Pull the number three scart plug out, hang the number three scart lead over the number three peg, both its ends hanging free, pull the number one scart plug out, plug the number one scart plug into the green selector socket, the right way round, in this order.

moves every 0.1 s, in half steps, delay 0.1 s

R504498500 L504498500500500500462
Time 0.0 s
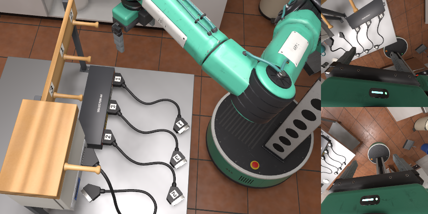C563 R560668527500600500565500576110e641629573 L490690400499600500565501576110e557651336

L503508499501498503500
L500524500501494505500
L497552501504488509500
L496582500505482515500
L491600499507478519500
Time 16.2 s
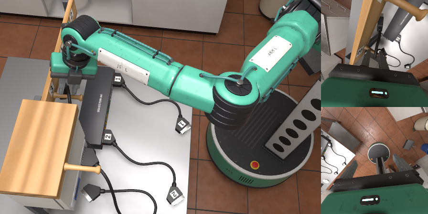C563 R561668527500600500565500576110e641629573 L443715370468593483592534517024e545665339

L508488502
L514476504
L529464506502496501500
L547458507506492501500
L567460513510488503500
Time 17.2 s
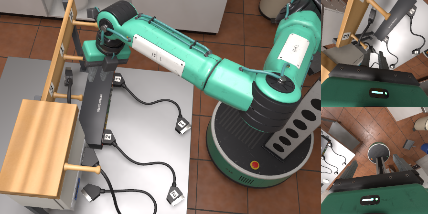C563 R561668527500600500565500576110e641629573 L468707378466594489584535541024e565652331

L566546554520466505540
L552556557520466505540
L536568561520468505523
L523578563521468508500
L516582563521468508500
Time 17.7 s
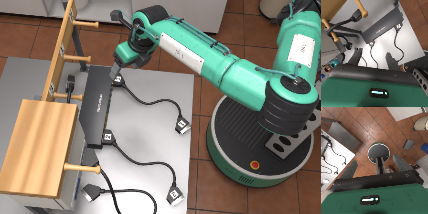C563 R561668527500600500565500576110e640629573 L482722393463593496565529570072e565653331

L513582564521468508500
L513584564522468506500
L513584564522468506500
L511582563519466507500
L511584563519466507500
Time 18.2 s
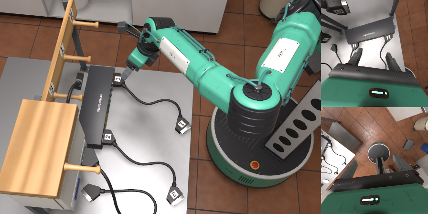C563 R560668527500600500565500576110e641629573 L484746410457590502539517591072e550668334

L509584562521468508500
L504584559519470507500
L494582548515476507500
L482580538511482504500
L473572526508488502500
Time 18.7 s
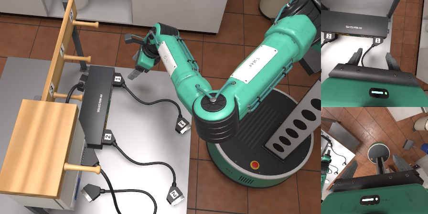C563 R560668527500600500565500576110e641629573 L483769425451587504513503599072e537692341

L470560515503494502500
L475542506
L485526502
L495508501
L502500501
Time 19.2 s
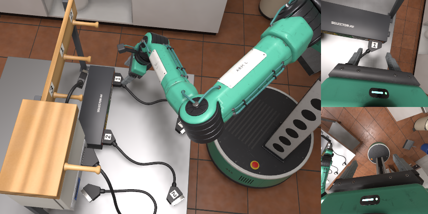C563 R560668527500600500565500576110e641629573 L476782428451587504509501600072e534701345

hold
hold
hold
hold
hold
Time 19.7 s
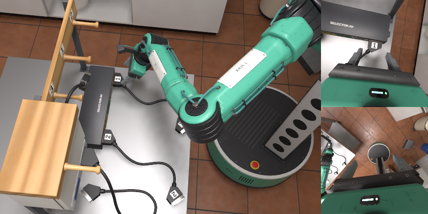C563 R560668527500600500565500576110e641629573 L476782428450587504509501600072e534701345

L500496500
hold
hold
L503498499
hold
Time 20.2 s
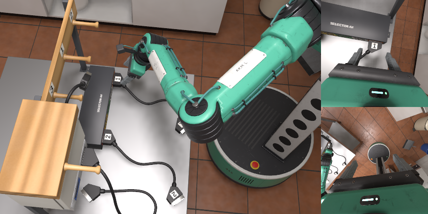C563 R560668527500600500565500576110e641629573 L475782428450587504509501600072e534701345

hold
hold
hold
hold
hold
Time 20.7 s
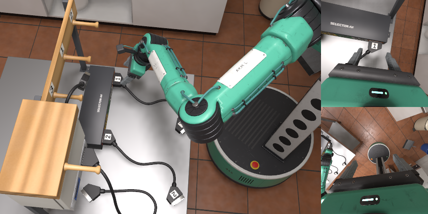C563 R560668527500600500565500576110e641629573 L475782428450587504509501600072e534701345

hold
hold
hold
hold
hold
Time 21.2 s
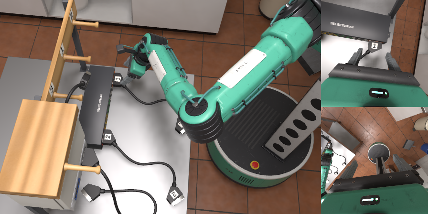C563 R560668527500600500565500576110e641629573 L475782428450587504509501600072e534701345

hold
hold
hold
hold
hold
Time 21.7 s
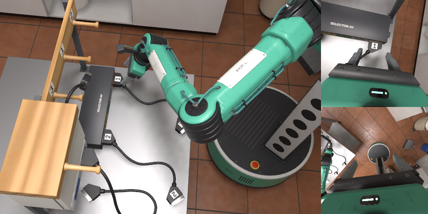C563 R560668527500600500565500576110e641629573 L475782428450587504509501600072e534701345

hold
hold
hold
hold
hold
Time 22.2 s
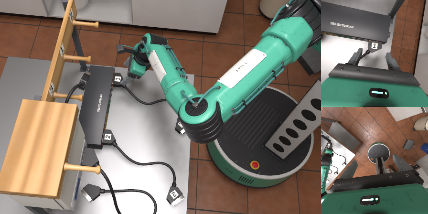C563 R560668527500600500565500576110e641629573 L475782428450587504509501600072e534701345

hold
hold
hold
hold
hold
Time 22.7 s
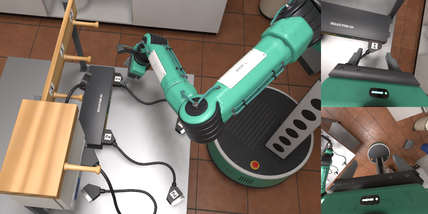C563 R560668527500600500565500576110e641629573 L475782428450587504509501600072e534701345

hold
hold
hold
hold
hold
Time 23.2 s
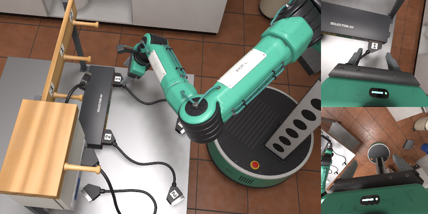C563 R560668527500600500565500576110e641629573 L475782428450587504509501600072e534701345

hold
L497506501502500501494
L492518502
L485534502
L477546503
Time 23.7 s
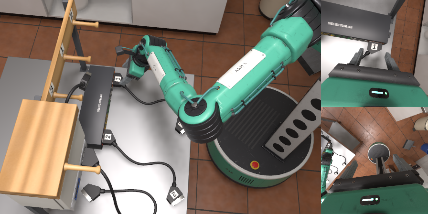C563 R561668527500600500565500576110e641629573 L473786428450587504509500600066e534704346

L476548502
L480540502
L487526502
L495512501
L500502500
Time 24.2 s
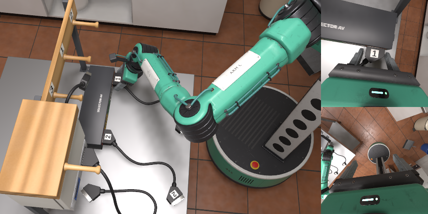C563 R560668527500600500565500576110e641629573 L468796428450587504509500600066e532711349

hold
hold
L502498501500500500460
L502498501500500500460
L503496499500500500460
L503496499500500500490
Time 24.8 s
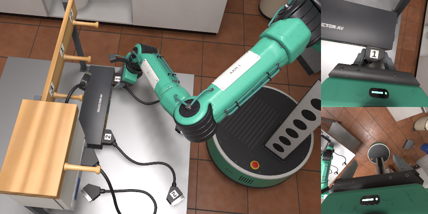C563 R560668527500600500565500576110e641629573 L468796428450587504509500600051e532712349

L503496499500500500490
L503496499499500502490
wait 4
L508496498
L513496498
L525496497500500500500
L535496496
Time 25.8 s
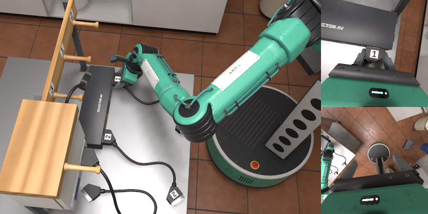C563 R560668527500600500565500576110e641629573 L468796428449586505509500600051e532711349

L540496496
L537494497
L518494497
L504500500
hold
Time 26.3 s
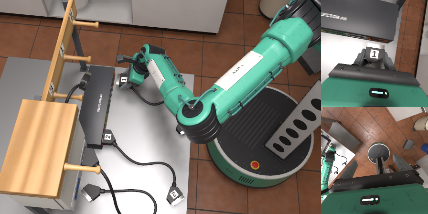C563 R561668527500600500565500576110e641629573 L474796427450587504509500600051e533709348

hold
hold
hold
L505496499
L504496500
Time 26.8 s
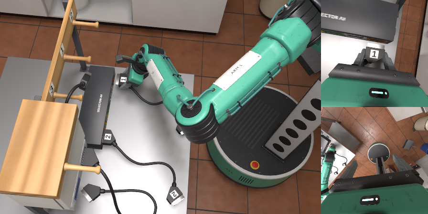C563 R561668527500600500565500576110e641629573 L474796428450587505509500600051e533709348

hold
hold
hold
hold
L503496490
L502498478
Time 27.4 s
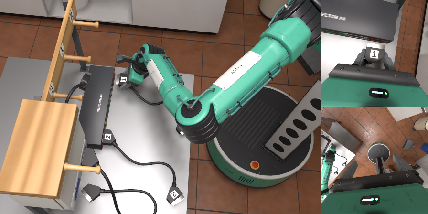C563 R560668527500600500565500576110e641629573 L474796428450587505509500600051e533709348

L499498460
L497496442
L496496425
L495496415
L494496417500498500500
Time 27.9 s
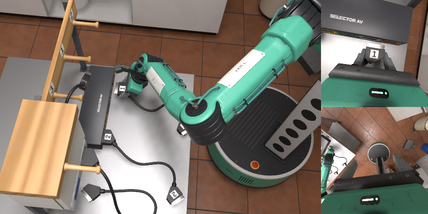C563 R560668527500600500565500576110e641629573 L473796413450587505509500600051e537696342

L494498429
L495498446
L496496465
L497496482
L499498495
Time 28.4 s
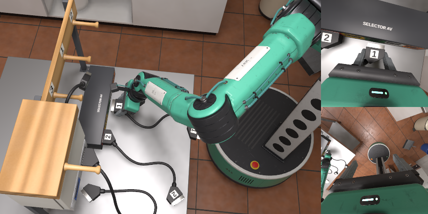C563 R560668527500600500565500576110e641629573 L470796398450587504508500600051e539687339

hold
hold
hold
hold
L503496499
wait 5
L502500501
hold
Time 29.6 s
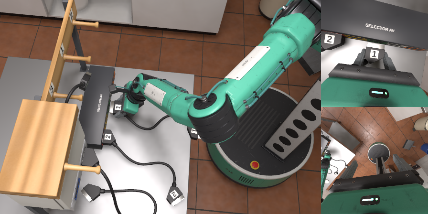C563 R560668527500600500565500576110e641629573 L470796398450587504508500600051e539687339

hold
hold
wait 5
L499496502500502500500
L495496501
L492496502
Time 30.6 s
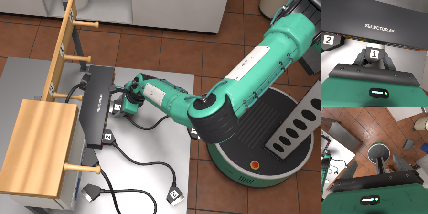C563 R560668527500600500565500576110e641629573 L469796398450587505509500600051e539688340

L487496502
L482496503499500502500
L477496503
L475494503500500504500
L471494501
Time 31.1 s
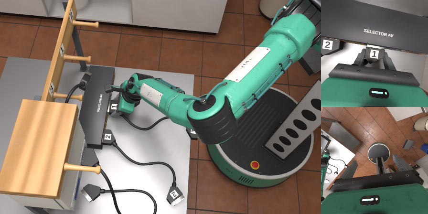C563 R561668527500600500565500576110e640629573 L466796399451587504509500600051e538691340

L473494502
hold
L488494500
L496496500
L502496501501500503500
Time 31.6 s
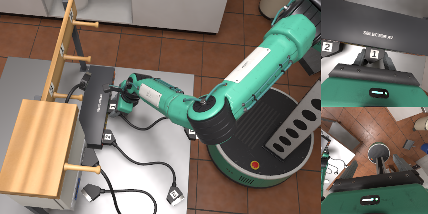C563 R560668527500600500565500576110e640629573 L465796399450587504509500600051e538691340

L507496500
hold
hold
hold
L506496501500500500516
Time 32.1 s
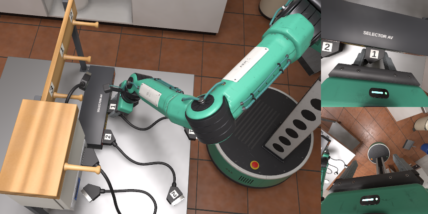C563 R560668527500600500565500576110e641629573 L465796399450587504509500600051e538690340

hold
hold
L503498499
L505492499
L511482497
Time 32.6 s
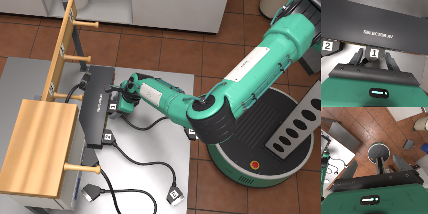C563 R560668527500600500565500576110e641629573 L466795399450587504509500600067e538689340

L523466497
L535446496
L550428495
L560416494e534418486
L562416493
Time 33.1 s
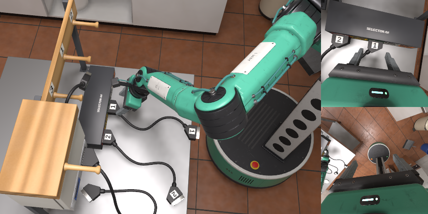C563 R561668527500600500565500576110e641629573 L476781398450587504509500600067e544673337

L560426494
L547444496
L532462498
L517478499
hold
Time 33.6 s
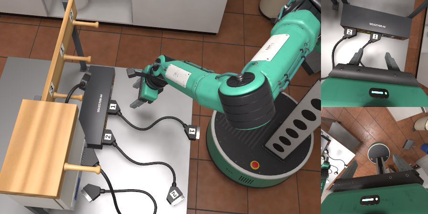C563 R561668527500600500565500576110e640629573 L487768397450587504509500600067e552659336

hold
hold
hold
L504496500
hold
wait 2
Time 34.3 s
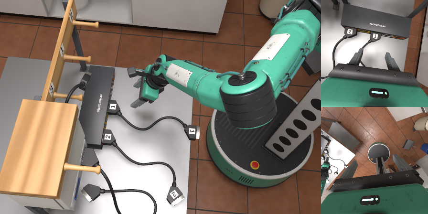C563 R561668527500600500565500576110e641629573 L487768397450587504509500600067e552658336

hold
hold
hold
hold
hold
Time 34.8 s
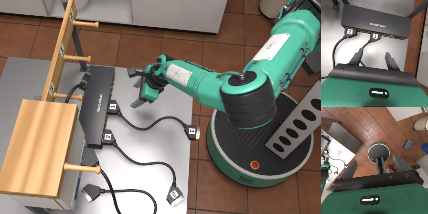C563 R560668527500600500565500576110e641629573 L487768397450587504509500600067e552658336

hold
hold
hold
hold
hold
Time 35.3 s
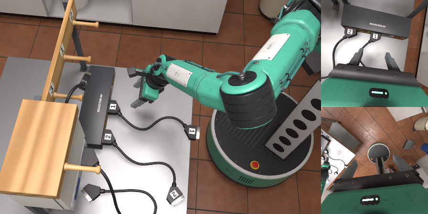C563 R560668527500600500565500576110e641629573 L487768397450587504509500600067e552658336

done
